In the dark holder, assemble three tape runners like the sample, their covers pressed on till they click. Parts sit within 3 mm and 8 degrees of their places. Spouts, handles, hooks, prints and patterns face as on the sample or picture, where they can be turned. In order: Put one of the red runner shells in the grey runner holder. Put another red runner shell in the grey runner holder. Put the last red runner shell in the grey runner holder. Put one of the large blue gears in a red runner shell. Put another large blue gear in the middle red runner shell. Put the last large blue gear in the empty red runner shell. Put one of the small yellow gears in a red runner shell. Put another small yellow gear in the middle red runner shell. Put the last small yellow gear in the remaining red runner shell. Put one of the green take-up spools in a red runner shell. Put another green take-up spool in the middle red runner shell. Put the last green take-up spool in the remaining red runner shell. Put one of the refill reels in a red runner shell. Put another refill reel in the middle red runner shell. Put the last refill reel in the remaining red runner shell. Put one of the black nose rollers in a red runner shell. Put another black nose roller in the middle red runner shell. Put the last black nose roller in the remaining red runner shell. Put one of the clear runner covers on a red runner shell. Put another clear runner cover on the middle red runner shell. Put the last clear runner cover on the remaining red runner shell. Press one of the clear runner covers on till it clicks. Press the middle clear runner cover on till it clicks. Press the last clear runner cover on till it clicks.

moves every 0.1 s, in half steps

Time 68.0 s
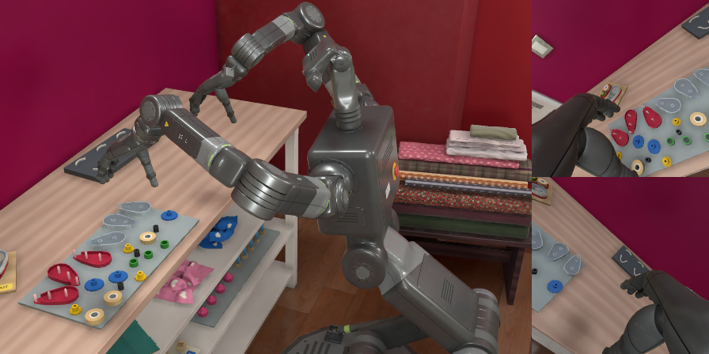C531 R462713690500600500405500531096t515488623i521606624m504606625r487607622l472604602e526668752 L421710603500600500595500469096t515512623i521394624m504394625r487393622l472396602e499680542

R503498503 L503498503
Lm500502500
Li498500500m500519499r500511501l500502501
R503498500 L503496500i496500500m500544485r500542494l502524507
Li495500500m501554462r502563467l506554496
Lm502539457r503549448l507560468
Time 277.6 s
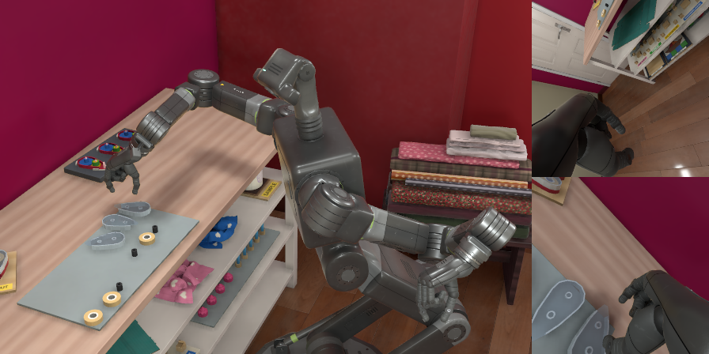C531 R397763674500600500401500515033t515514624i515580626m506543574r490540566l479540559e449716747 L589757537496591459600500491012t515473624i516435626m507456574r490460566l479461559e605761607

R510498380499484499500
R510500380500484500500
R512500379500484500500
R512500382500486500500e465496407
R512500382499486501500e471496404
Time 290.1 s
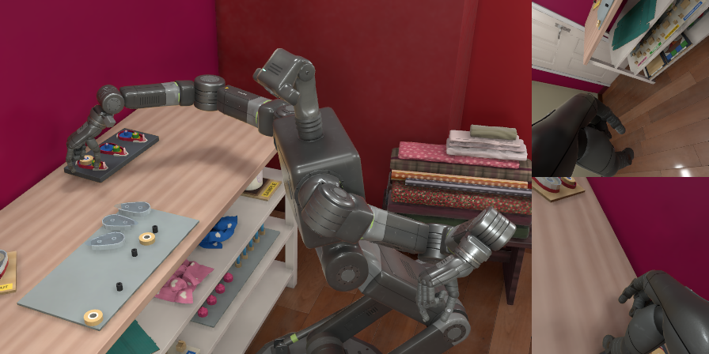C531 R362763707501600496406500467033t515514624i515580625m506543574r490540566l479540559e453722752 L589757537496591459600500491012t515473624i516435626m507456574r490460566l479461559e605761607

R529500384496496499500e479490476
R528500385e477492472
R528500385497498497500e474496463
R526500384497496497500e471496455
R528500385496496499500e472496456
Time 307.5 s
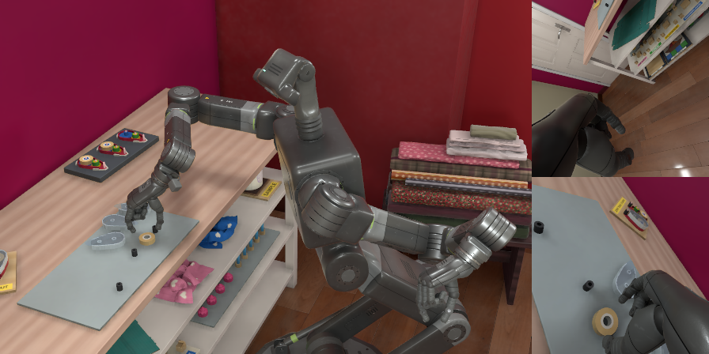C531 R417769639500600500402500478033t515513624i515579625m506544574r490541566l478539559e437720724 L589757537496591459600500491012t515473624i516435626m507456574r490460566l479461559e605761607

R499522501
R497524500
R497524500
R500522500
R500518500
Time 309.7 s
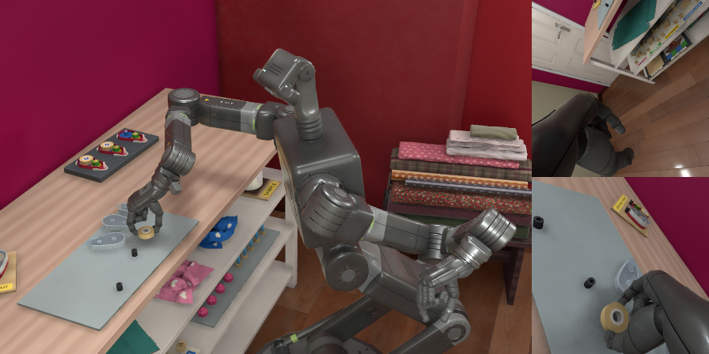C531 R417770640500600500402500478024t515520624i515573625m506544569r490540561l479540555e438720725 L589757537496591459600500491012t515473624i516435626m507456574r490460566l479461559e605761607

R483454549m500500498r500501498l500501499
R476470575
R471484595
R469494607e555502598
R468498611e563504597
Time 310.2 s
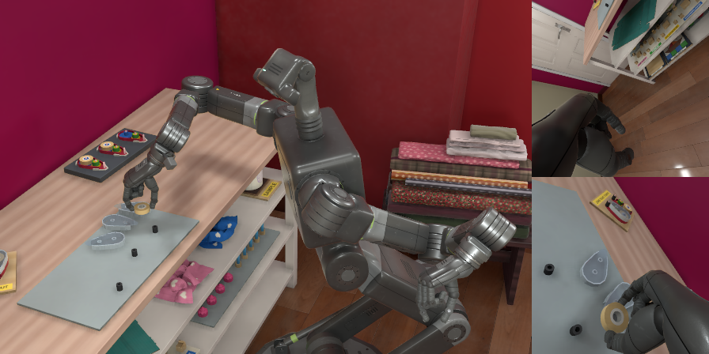C531 R412763659500600500402500478024t515520624i515573625m506544567r490541559l478541554e447718743 L589757537496591459600500491012t515473624i516435626m507456574r490460566l479461559e605761607

R466500609e567508590
R468500608e570510581
R468500608e570508571
R466500609e572506564
R468500608
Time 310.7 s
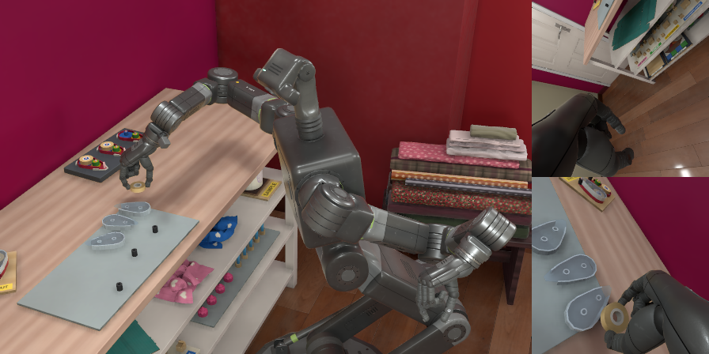C531 R404763687500600500402500478024t515520624i515573625m506544567r490541559l478541554e464720763 L589757537496591459600500491012t515473624i516435626m507456574r490460566l479461559e605761607

R468500608
R466500607
R466500607
R469498607
R468498608
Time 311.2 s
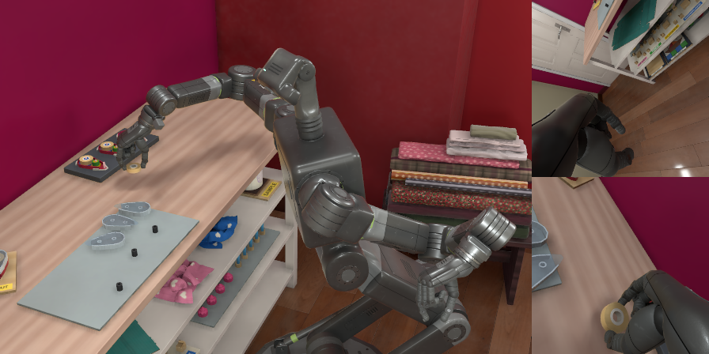C531 R397763715500600500402500478024t515520624i515573625m506544567r490541559l478541554e479722772 L589757537496591459600500491012t515473624i516435626m507456574r490460566l479461559e605761607

R468500608
R468500605
R468498605
R468498605
R468498608
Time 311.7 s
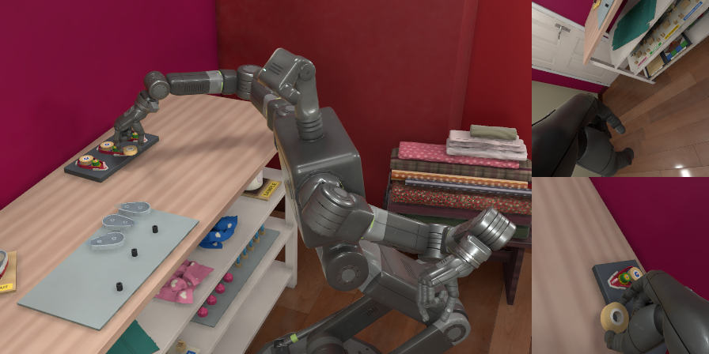C531 R389764743501600500402501478024t515520624i515573625m506544567r490541559l478541554e485723775 L589757537496591459600500491012t515473624i516435626m507456574r490460566l479461559e605761607

R468498608
R468500608e490494496
R466500607501500501500e481492491
R468500605
R470504602
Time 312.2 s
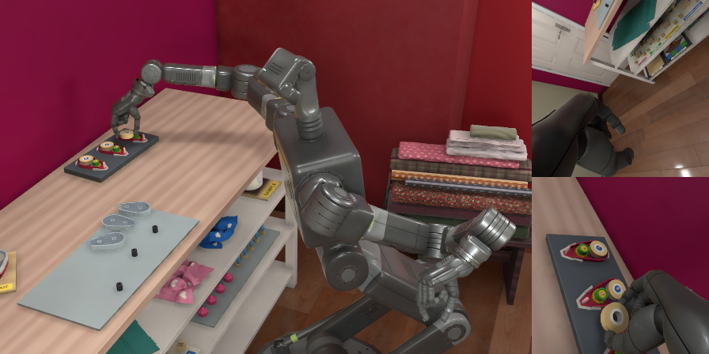C531 R381764771500600500402500478024t515520624i515573625m506544567r490541559l478541554e480722773 L589757537496591459600500491012t515473624i516435626m507456574r490460566l479461559e605761606

R474508589
R478506572
R485506543
R491502522
R496500507
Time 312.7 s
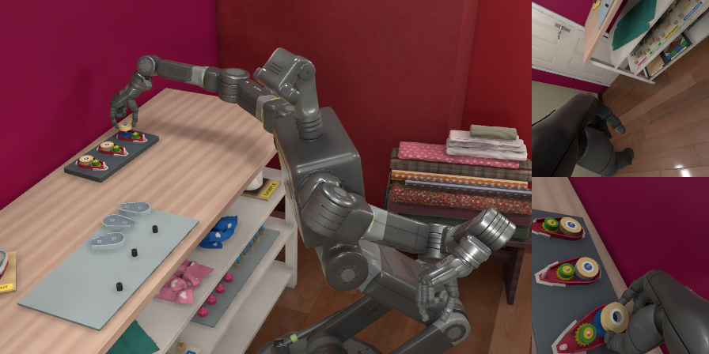C531 R377766787500600500402500478024t515520624i515573625m506544567r490541559l478541554e471723768 L589757537496591459600500491012t515473624i516435626m507456574r490460566l479461559e605761606

hold
hold
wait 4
R498498496
hold
hold
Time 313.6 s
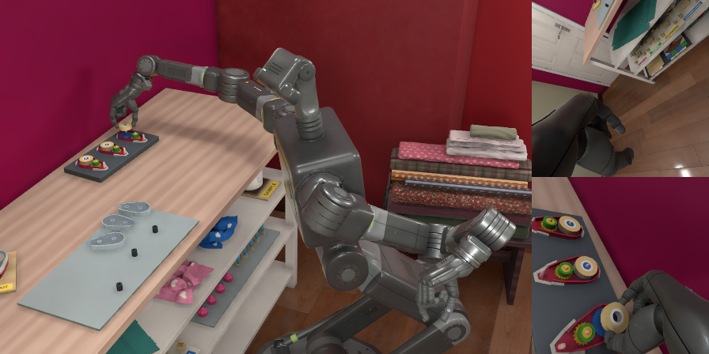C531 R377766787500600500402500479024t515520624i515573625m506544567r490541559l478541554e471723768 L589757537496591459600500491012t515473624i516435626m507456574r490460566l479461559e605761606

hold
R499502499
R499508499
R500514497
R498514496
R500512497
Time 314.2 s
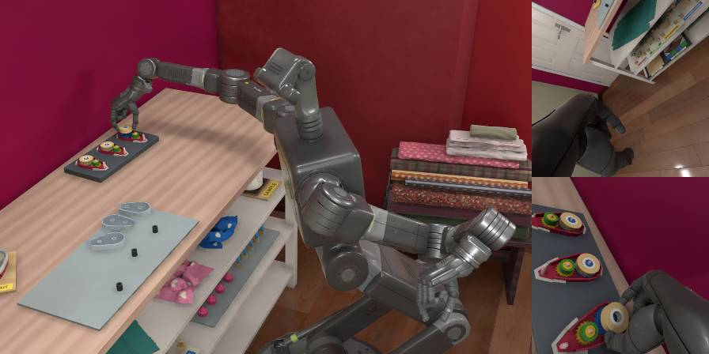C531 R377768787500600500402500479024t515520624i515573625m506544567r490541559l478541554e472724768 L589757537496591459600500491012t515473624i516435626m507456574r490460566l479461559e605761606

R499510499
R499510499
R497510497
R498508496
hold
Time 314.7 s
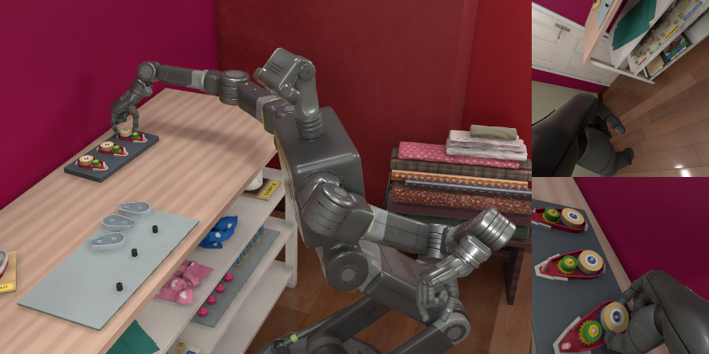C531 R377771787500600500402500479024t515520624i515573625m506544567r490541559l478541554e472725768 L589757537496591459600500491012t515473624i516435626m507456574r490460566l479461559e605761606

R499500499
R499500499
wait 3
Rt500503500i501497500
Rt500501500i500499500
Rt500499500i500501500
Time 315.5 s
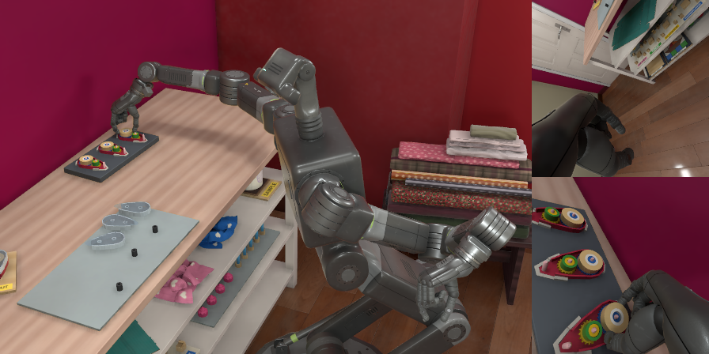C531 R377771787500600500402500479025t515519625i515574625m506544567r490541559l478541554e472725768 L589757537496591459600500491012t515473624i516435626m507456574r490460566l479461559e605761606

Rt500498500i500502500
Rt500498500i500503500
Rt500497500i500503500
hold
Rt500497500
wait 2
R499494499
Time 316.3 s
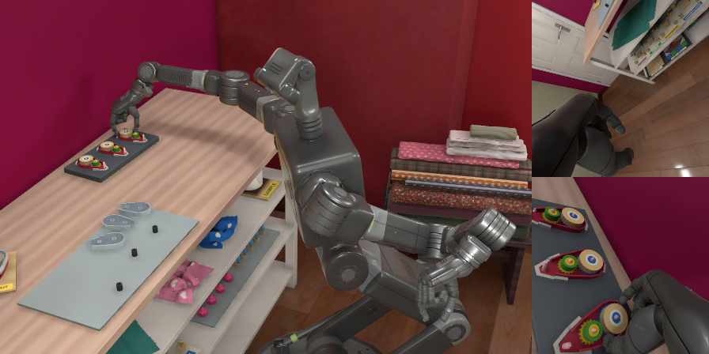C531 R377771787500600500402500479031t515515624i515578625m506544567r490541559l478541554e472725768 L589757537496591459600500491012t515473624i516435626m507456574r490460566l479461559e605761606

R499484499t501499500
R500472494t500506500i500495500m500500508r500499507l500498506
R501464490500498500500t500512500i500489500
R507464477500496500500t500512500i501489500
R513470455500494500500t500503500i501497500m500500501l501500501
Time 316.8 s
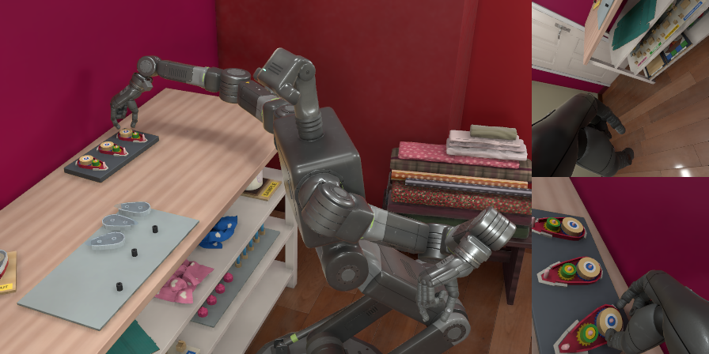C531 R377765785500600500403500477016t515524625i515568625m507544574r490540565l478539560e473723769 L589757537496591459600500491012t515473624i516435626m507456574r490460566l479461559e605761606

R520482429500492500500t501505499i501495499m500500497r500500498l501501498
R529492408500492500500t500503500i500498500m499500500r500500501l501500500
R534498396499490499500t500503499i500497499m499500500r499500500l500500499e544496523
R534500391499490499500t499500500i499501500m500500502r500500501l500500501e538494518
R533498388499490499500t500502500i500499500m500500501
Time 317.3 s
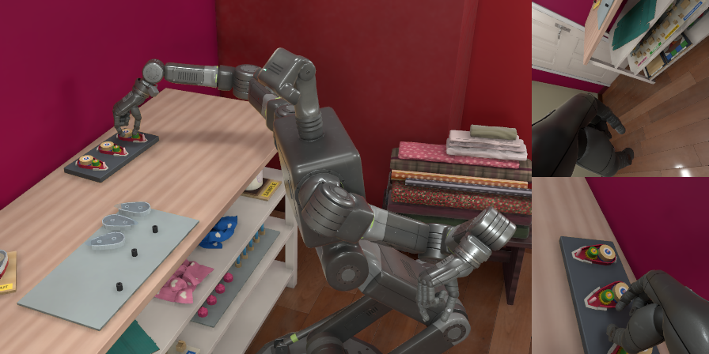C531 R385763763500600500405500470011t515528624i516565625m506543573r490540566l479539559e483722774 L589757537496591459600500491012t515473624i516435626m507456574r490460566l479461559e605761606

R533500388500490500500t500504499i500496499m500500498r500500498l500501498
R535498389500490500500t500500501i500500501m500500501r500500501l500500501
R535498389499492499500t500501500i499500500m500500501r500500501l500500501
R535498389499490499500t500504499i500497499m500500498r500500498l500500499
R532500389499490499500t500498500i500501500m500501500r500500501l501500500
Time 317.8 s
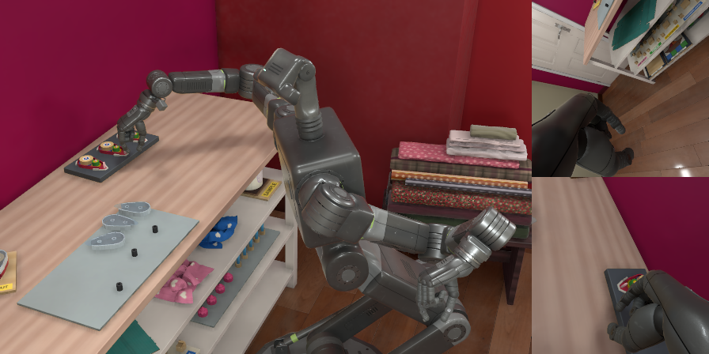C531 R394763735500600500407500463007t515531624i515563625m506543573r490540565l478539559e486723775 L589757537496591459600500491012t515473624i516435626m507456574r490460566l479461559e605761606

R532500389500490500500m500500501r500500501
R533500388500490500500l500500501
R536500390501490499500
R535500389500492497500e464490484
R535498389499492499500
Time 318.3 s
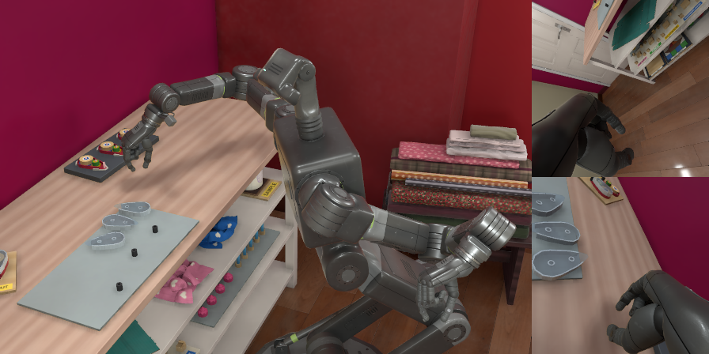C531 R403763707500600500411500455011t515528624i516566625m506543574r490540566l478539560e480722772 L589757537496591459600500491012t515473624i516435626m507456574r490460566l479461559e605761607

R534498391500490500500
R535500389500490500500
R534500391500490500500
R535500389499490499500e438490455
R535502389499490499500e435488447
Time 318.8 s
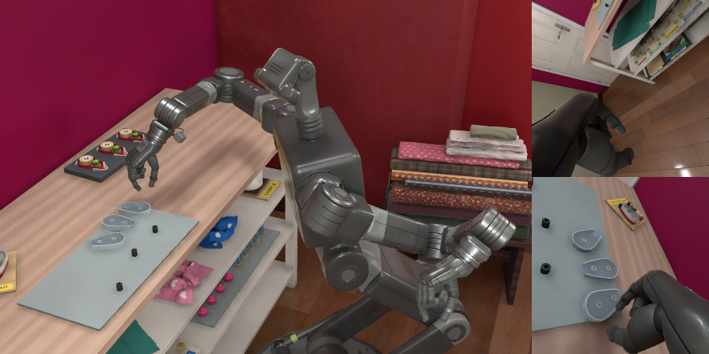C531 R412763679500600500415500448011t515528624i516566625m506543574r490540566l478539560e465721764 L589757537496591459600500491012t515473624i516435626m507456574r490460566l479461559e605761607

R534504391500492500500e433488440
R534510393500492500500
R531516402500490500500
R525520418500490500500
R517518440
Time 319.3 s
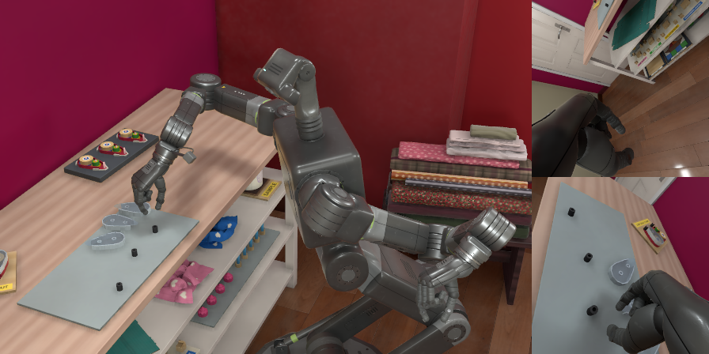C531 R420766654500600500419500441011t515528624i516566625m506543574r490540566l478539560e449720747 L589757537496591459600500491012t515473624i516435626m507456574r490460566l479461559e605761607

R509514465500496500500
R503510484
hold
R499500499
hold
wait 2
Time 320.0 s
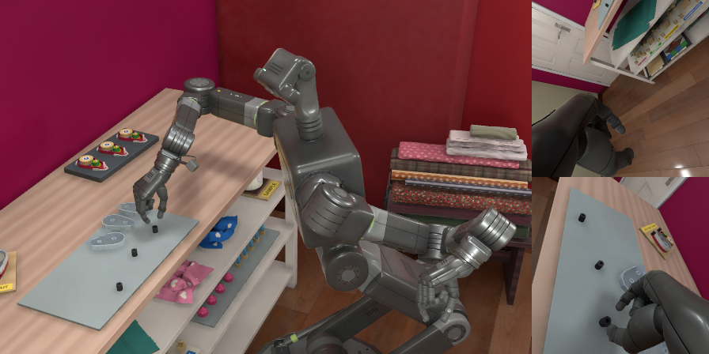C531 R421768649500600500420500439011t515528624i516566625m506543574r490540566l478539560e447721743 L589757537496591459600500491012t515473624i516435626m507456574r490460566l479461559e605761607

hold
R499500501
hold
hold
R497500500
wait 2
R499506499
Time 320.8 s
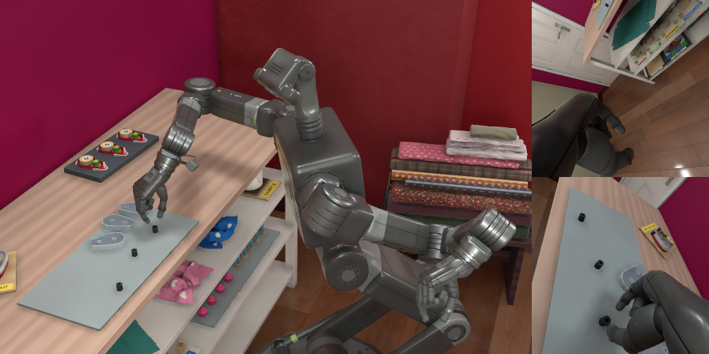C531 R421768649500600500420500439011t515528624i516566625m506543574r490540566l478539560e447721744 L589757537496591459600500491012t515473624i516435626m507456574r490460566l479461559e605761607

R499514499
R499522499
R499526499
R499526499
R497522500e500504500
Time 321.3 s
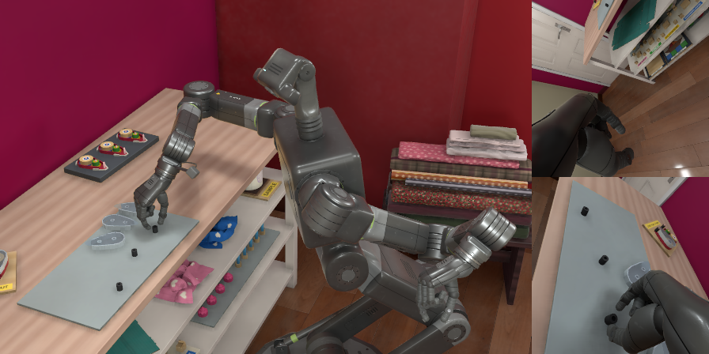C531 R421774649500600500420500439011t515528624i516566625m506543574r490540566l478539560e447724743 L589757537496591459600500491012t515473624i516435626m507456574r490460566l479461559e605761607

R497516500
R497508500
hold
hold
Rt500503500i500498500
Rt500505500i500496500
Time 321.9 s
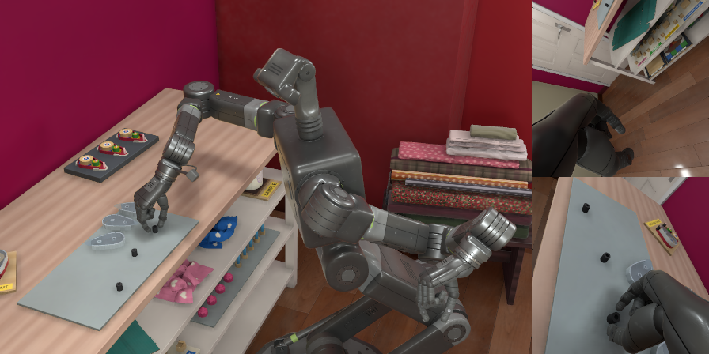C531 R421775649500600500420500439009t515529624i516565625m506543574r490540566l478539560e447724743 L589757537496591459600500491012t515473624i516435626m507456574r490460566l479461559e605761607

Rt500505500
Rt500504500i500496500
Rt500504500i500496500
Rt500504500i500496500
Rt500501500i500499500
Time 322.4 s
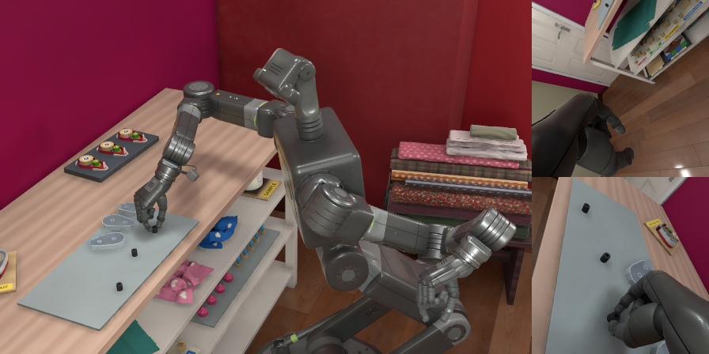C531 R421775649500600500420500439003t515534625i515560626m506543574r490540566l478539560e447724743 L589757537496591459600500491012t515473624i516435626m507456574r490460566l479461559e605761607

Rt501505498i501495498m500500498r500500498l501500498
Rm500500497r500500497
R499492499t500507498i501493498m500500497r500500497l501500497
R500480500m500500497r500500497
R497464503m500500497r500500497l500500498
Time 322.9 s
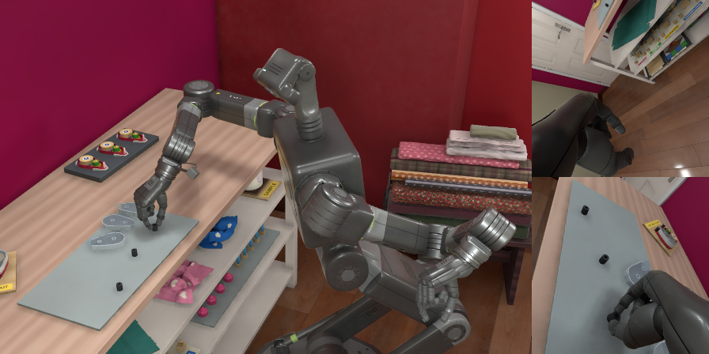C531 R421773649500600500420500439002t515535624i516559625m506544570r490540562l479539556e447723743 L589757537496591459600500491012t515473624i516435626m507456574r490460566l479461559e605761607

R493454507m500500497l500500498
R481450524500498500500
R468456544m500500497r500501498l500501499
R456468568499498499500
R445482585499498499500
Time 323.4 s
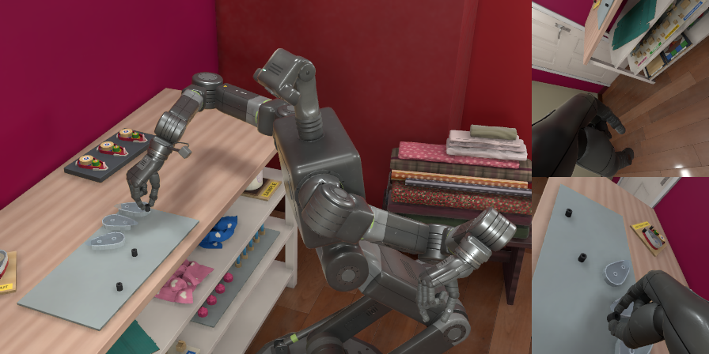C531 R415763660500600500421500438002t515535624i516559625m506544566r490541559l479540554e452719750 L589757537496591459600500491012t515473624i516435626m507456574r490460566l479461559e605761607

R437492594500496500500e551500557
R435498597e548500548
R436500596500498500500
R436502598500498500500
R437500597
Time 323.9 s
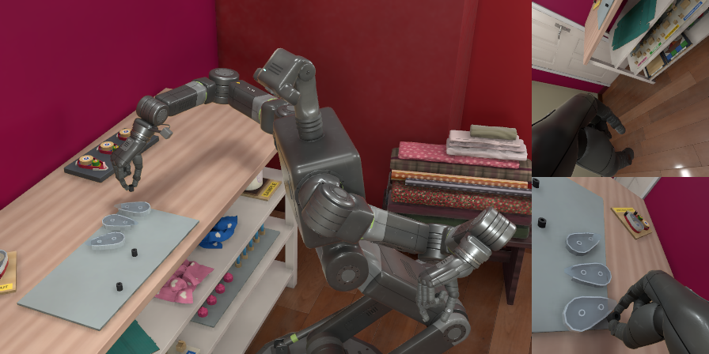C531 R399762685500600500423500437002t515535624i516559625m506544566r490541559l479540554e463721762 L589757537496591459600500491012t515473624i516435626m507456574r490460566l479461559e605761607

R437500597500498500500
R436500596500496500500
R435500597501496501500
R435500597e501498501
R437502597501498501500e493496496
